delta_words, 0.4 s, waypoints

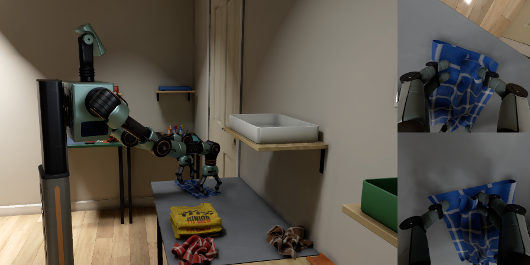R 59 633 1757, -3 100 3, -94 -2 -33, 48, tips 0 -34 145, 12 30 147, -12 31 147. L -67 632 1938, 3 100 -8, 80 3 60, 49, tips 0 34 145, 12 -32 147, -12 -32 147. Base. Camera 1413, 0 18 98, 100 -1 0

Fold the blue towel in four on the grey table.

R right 19 down 2 away 7 open 3t500499500i500502500m500503500 L right 14 down 4 away 11 open 1t500501501i500498500m500498500 B500500500
